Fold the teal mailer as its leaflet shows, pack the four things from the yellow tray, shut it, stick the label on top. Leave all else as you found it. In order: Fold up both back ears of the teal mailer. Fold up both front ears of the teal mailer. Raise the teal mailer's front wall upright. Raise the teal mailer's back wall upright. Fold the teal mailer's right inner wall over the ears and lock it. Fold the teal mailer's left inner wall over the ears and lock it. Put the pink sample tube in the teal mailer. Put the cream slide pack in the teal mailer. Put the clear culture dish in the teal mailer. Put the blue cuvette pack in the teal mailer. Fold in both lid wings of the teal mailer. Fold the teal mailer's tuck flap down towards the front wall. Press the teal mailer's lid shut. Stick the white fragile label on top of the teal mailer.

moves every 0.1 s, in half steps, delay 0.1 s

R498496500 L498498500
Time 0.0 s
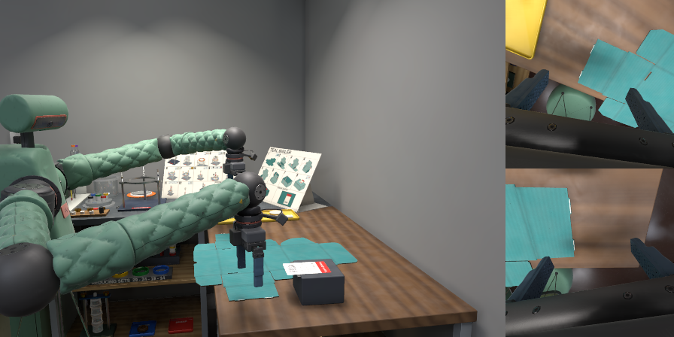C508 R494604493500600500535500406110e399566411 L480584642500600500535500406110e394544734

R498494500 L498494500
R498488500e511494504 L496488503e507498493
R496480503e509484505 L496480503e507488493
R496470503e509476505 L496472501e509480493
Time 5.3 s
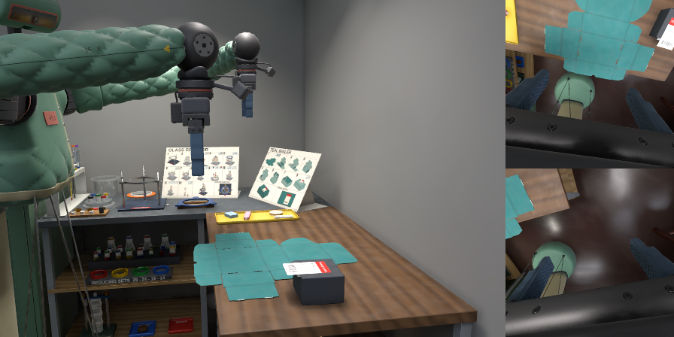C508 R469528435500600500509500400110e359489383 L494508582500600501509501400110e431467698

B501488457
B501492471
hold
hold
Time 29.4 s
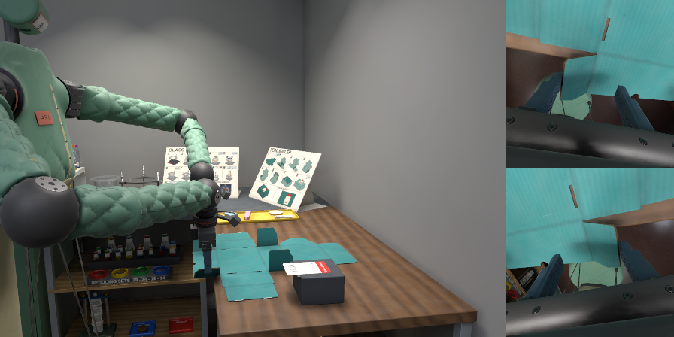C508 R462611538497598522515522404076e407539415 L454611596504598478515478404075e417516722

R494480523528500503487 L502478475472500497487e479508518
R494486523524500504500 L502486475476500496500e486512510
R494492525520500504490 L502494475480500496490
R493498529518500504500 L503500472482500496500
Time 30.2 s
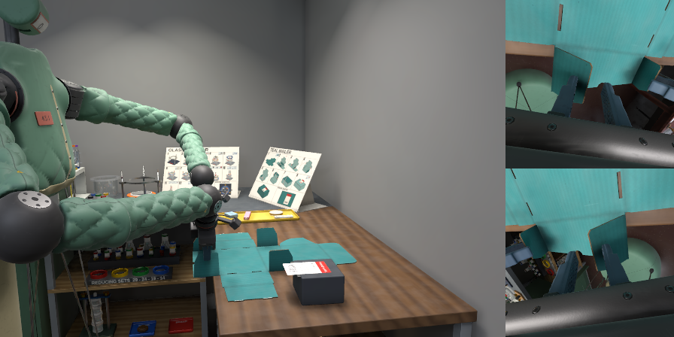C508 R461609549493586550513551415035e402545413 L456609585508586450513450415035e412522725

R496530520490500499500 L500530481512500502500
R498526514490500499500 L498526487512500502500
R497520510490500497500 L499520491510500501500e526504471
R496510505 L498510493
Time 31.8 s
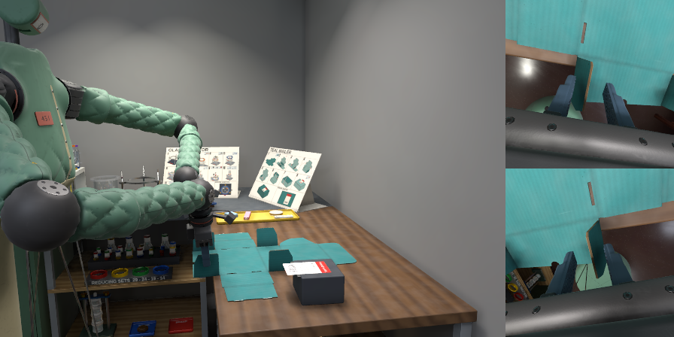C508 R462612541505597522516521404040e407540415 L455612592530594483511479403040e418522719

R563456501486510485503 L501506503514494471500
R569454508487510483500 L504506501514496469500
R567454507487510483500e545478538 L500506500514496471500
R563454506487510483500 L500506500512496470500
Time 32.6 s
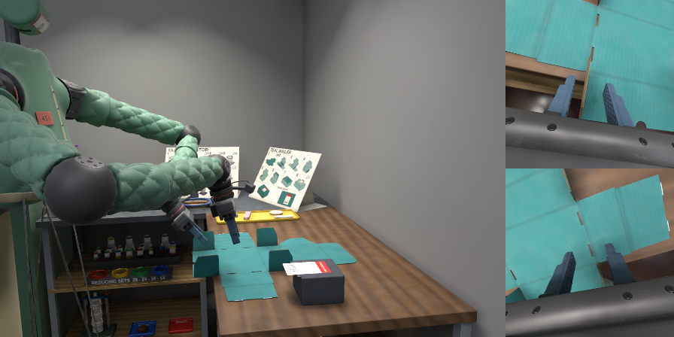C508 R484596541526597501505500400043e420532425 L456614594568573506513496401040e423533709

L498502499510496476500
L498500499
hold
hold
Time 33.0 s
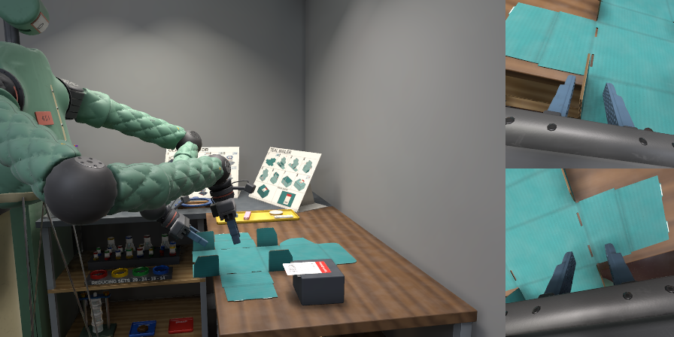C508 R485596541526597501505500400043e420532425 L456615594579560512515500401040e424538704

hold
L497498501500500500460
R498496499
hold
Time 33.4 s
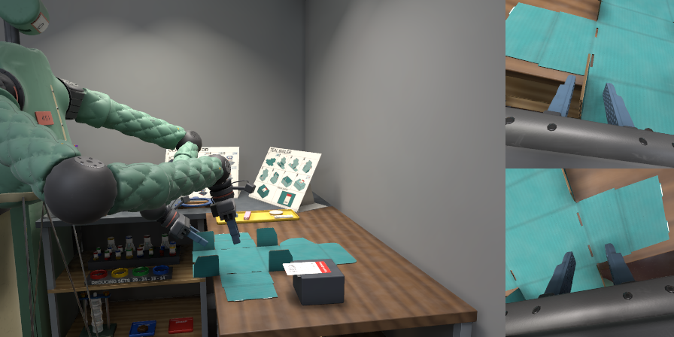C508 R485596541526597501505500400043e420532425 L456615594579560512515500401032e424538704

hold
hold
hold
L500496500499500502500
L504494501499500515500e506478506
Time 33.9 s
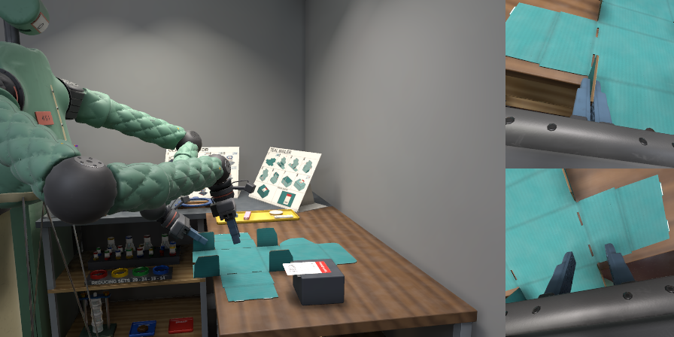C508 R485596541526597501505500400043e420532425 L456615594579561512515500401002e424538704

L508490502497500528500
L510488501495500536500
L508490502495500536500e503464518
L510490501495500536500e506462513
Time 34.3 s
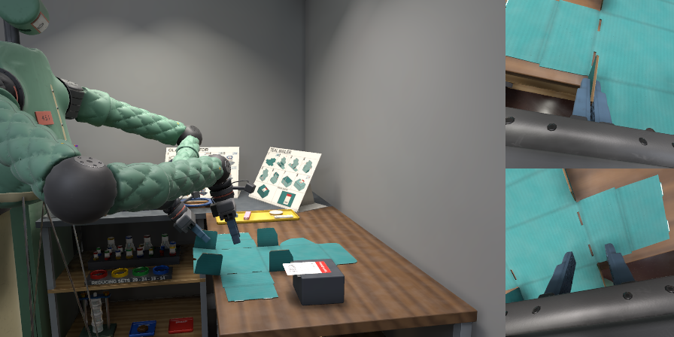C508 R485596541526597501505500400043e420532425 L458613594564576510515501401002e424533707

L510492501494500538500e505466510
L510494501494500538500e503472509
L512496502494500538500e505476504
L512496502494500538500e508474501
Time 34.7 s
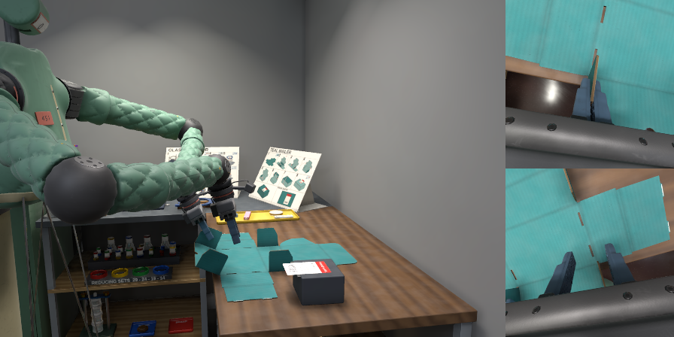C508 R485596541526597501505500400043e420532425 L460612595541591506514500401002e425525710

L511498504495498536500
L511498504495498536500
L511500504496500539500
L512504502496500537500
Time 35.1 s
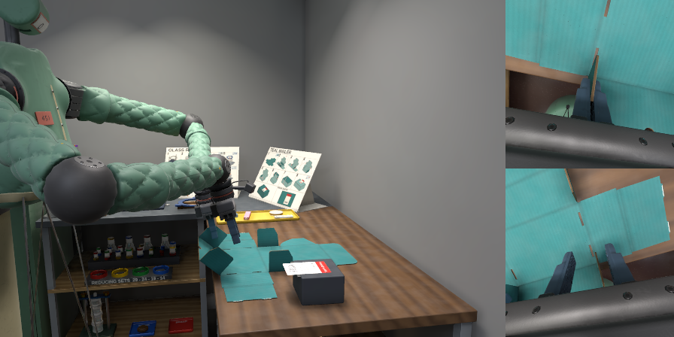C508 R485596541526597501505500400043e420532425 L464612595515599502514500401002e426520711

L512504502495498536500
L511506504495500536500
L512506502496500537500e517510474
L512508502496500537500e521510469
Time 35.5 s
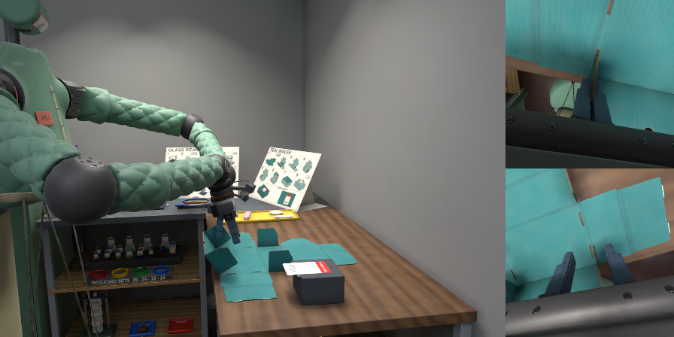C508 R485596541526597501505500400043e420532425 L467612596486599498514500401002e427520709

L512508502495500534500
L510508503496500532500
R498500499 L510506503495500534500
R500516500 L510506501495500534500
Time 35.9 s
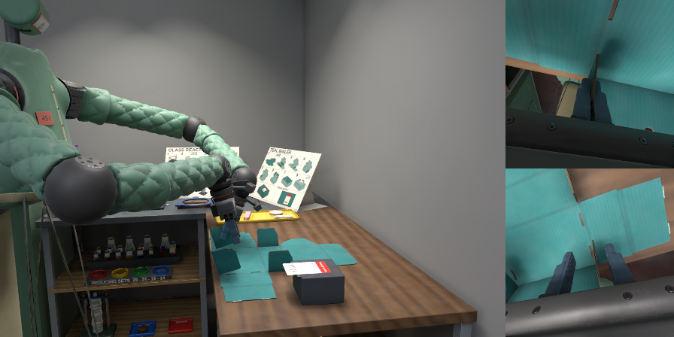C508 R485596541526597501505500400043e420532425 L470613596460591494514500401002e430522704

R500530500 L510506501495500534500
R500538500 L508508501495500536500
R502538501 L508506501495500534500
R501538503500502500500 L504502501498500520500
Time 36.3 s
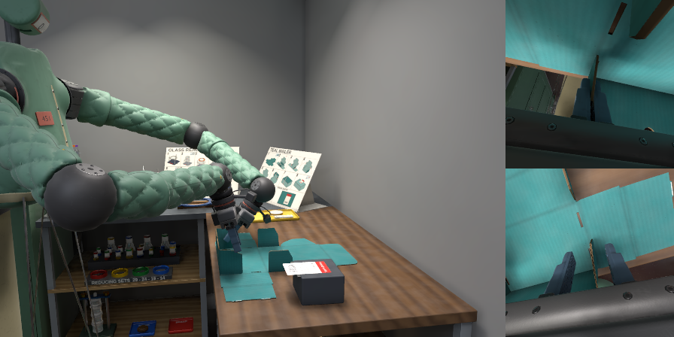C508 R485604541526597501505500400043e420535426 L472615596437577490515500401002e433529697

R499536502e504516514
R499520502 L496502501499500504500
L496502501
hold
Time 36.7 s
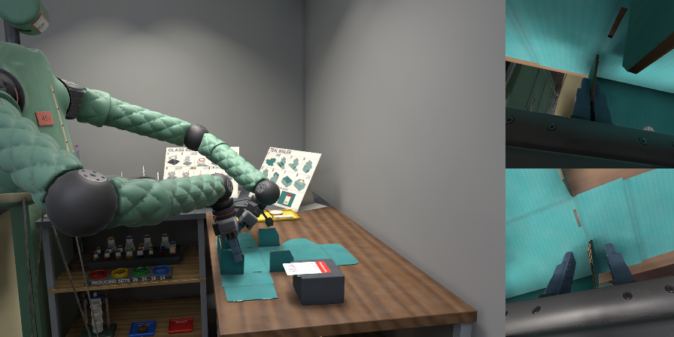C508 R486610541526597501504500400043e419538427 L473615596434574490515500401002e434531695

R498496499500500500460
R498496499500500500460
R498496499500500500460
R497498501500500500471
hold
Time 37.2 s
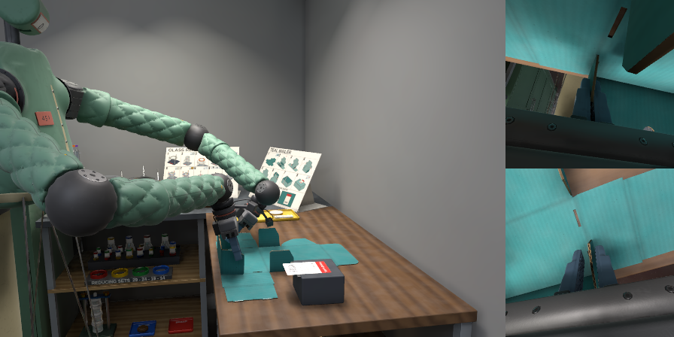C508 R486610541526597501504500400007e419538427 L473615596434574490515500401002e434531695

hold
R499496502
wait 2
R497498501
hold
L496502501499500504538
hold
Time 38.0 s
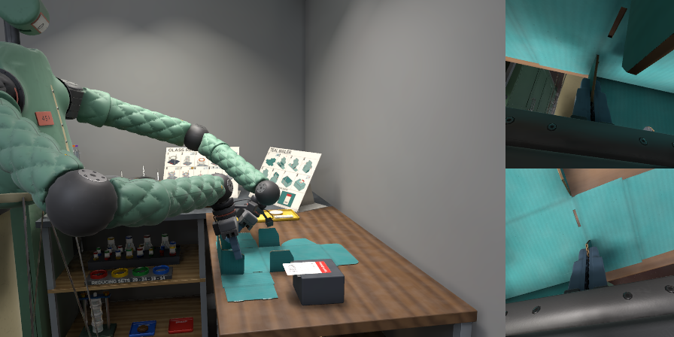C508 R486610541526597501503500400002e419538427 L473615596434574490515500401002e434531695

hold
L497498501499500502500
hold
hold
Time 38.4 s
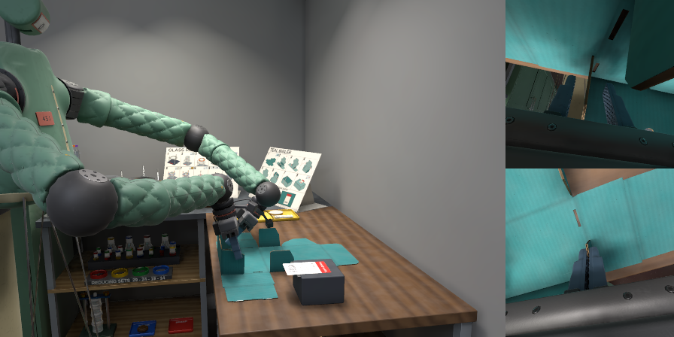C508 R486610541526597501504500400002e419538427 L473616597433573489515499401040e434531694

L504494501500500500505
R500500500501500504500 L536484505501502496500e520490471
R502502501499500508500 L571472508502502494504e531480457
L589468510502502494500e534482448
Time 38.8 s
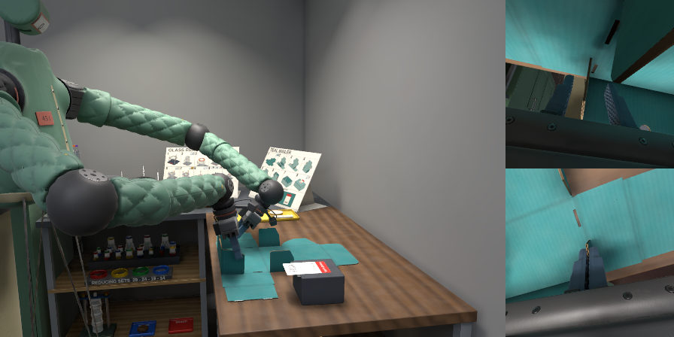C508 R486610541525597501504500400002e419538427 L479613597434574490514500401049e435530693

L591476511501502496500e532492441
L593488511e534500429
L592502509500500500500e537508413
L589512510499500502500e537512400
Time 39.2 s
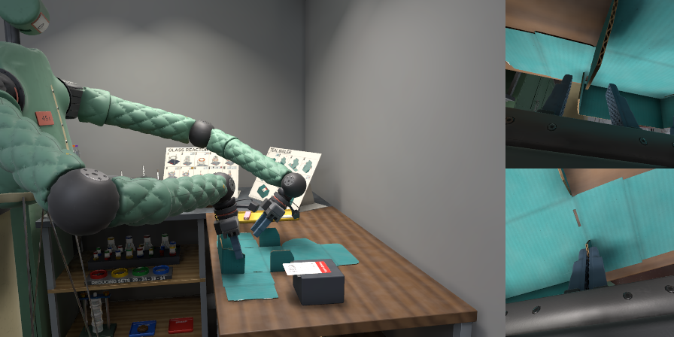C508 R486610541524597501504500400002e420538428 L499610600435575491514500401049e441526683

L585512511e535518394
L549508505500500500500
L514502502
hold
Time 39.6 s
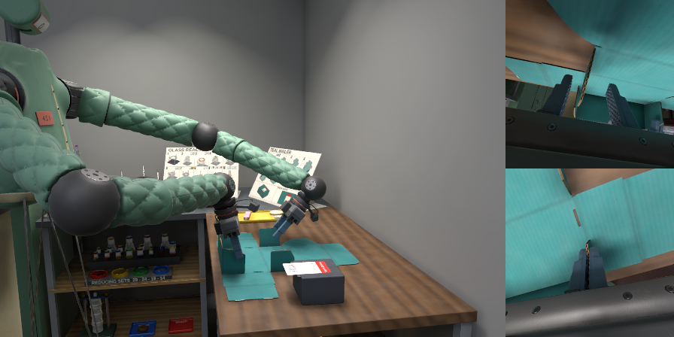C508 R486610541524597501504500400002e420537428 L514612601433574490514499401049e447528668

hold
L491510501500502500491
L487520500500500500460
L490514499500500500460
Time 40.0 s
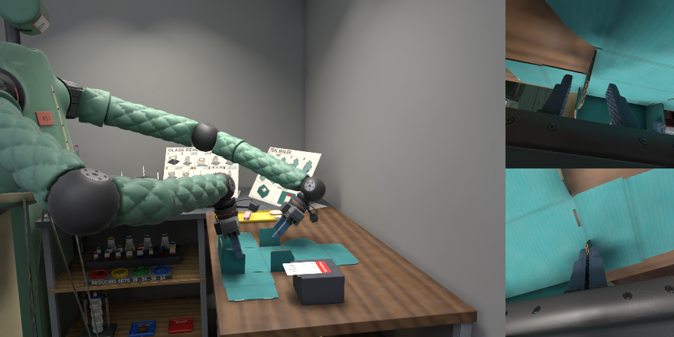C508 R486610541524597501504500400002e420537428 L513614601434574491513499401049e446528668

L496502501500500500460
L497498501500500500478
hold
hold
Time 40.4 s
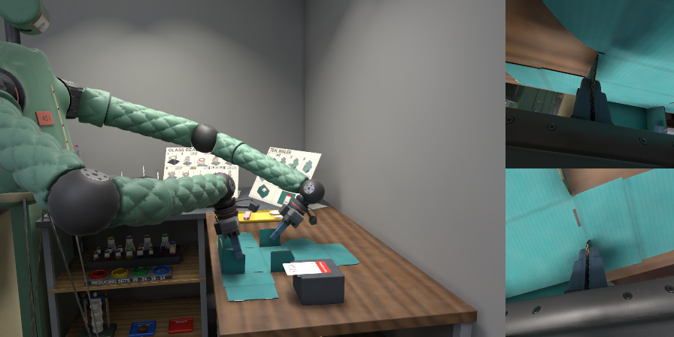C508 R486610541524597501504500400002e420537428 L512615601434574491513500401002e446529668

L496496499501500496500
L492492498501500484500
L488488498504500470500
L485486499504500463500e490474549
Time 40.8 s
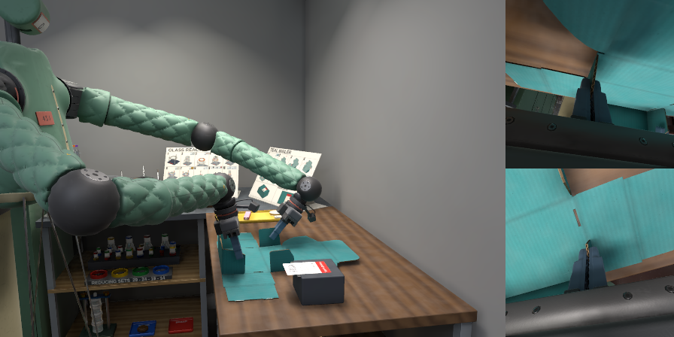C508 R486610541524597501504500400002e420537428 L512615601440580492513500401002e445528672

L484486497504500463500e489472547
L484486497503500465500
R497500501 L482486496504500463500
L482488496504500463500
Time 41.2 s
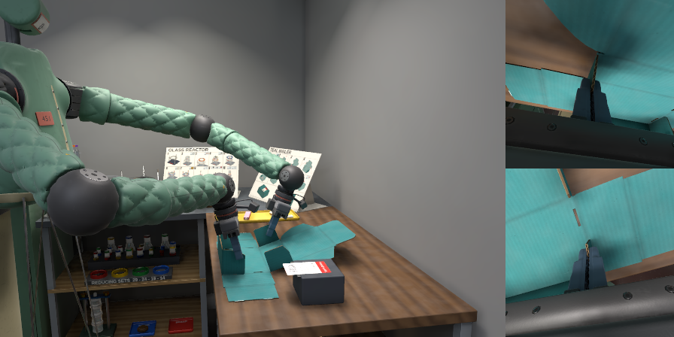C508 R486610541524597501504500400002e420538427 L509612601465594495514500401002e442520686

L482490496504502463500
L480492496504502463500
L480494496504502463500e488488525
L480496496505502466500e493488516
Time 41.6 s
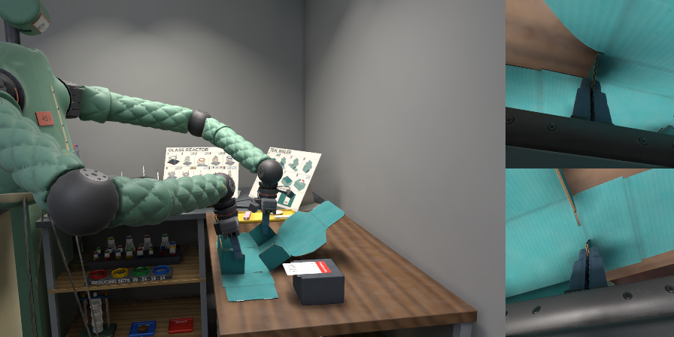C508 R486610541524597501504500400002e420538428 L506610600493600499514500401002e437515696

L480498496505500466500
L480500496504500463500
L480502498503502465500
L480504498504502468500
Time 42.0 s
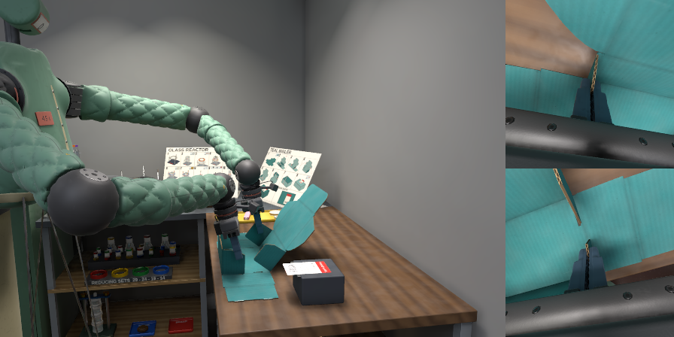C508 R486610541524597501504500400002e420538428 L502609600522598503514500401002e434512702

L480506498505500466500
L480506498504500468500e496518499
L480506498504502468500
L480506496504502468500
